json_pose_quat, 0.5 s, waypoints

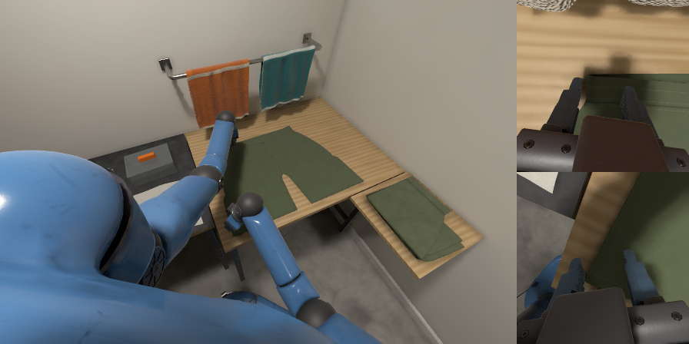R 353 256 689, 5 37 -93, 99 -14 0, 51. L 716 489 694, 33 27 -91, 63 -77 0, 51. Base. Head 25 52. Camera 99 32 1405, 56 26 -79, 42 -91 0
{"right": {"position": [0.353, 0.256, 0.689], "rotation": [0.126, -0.741, -0.644, -0.143], "gripper": 0.051}, "left": {"position": [0.716, 0.489, 0.694], "rotation": [0.072, -0.919, -0.329, -0.204], "gripper": 0.051}, "base": [0.000, 0.000, 0.000], "head": [0.438, 0.907]}

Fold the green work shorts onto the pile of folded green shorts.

{"right": {"position": [0.351, 0.260, 0.686], "rotation": [0.126, -0.734, -0.653, -0.142]}, "left": {"position": [0.717, 0.489, 0.691]}, "head": [0.436, 0.906]}
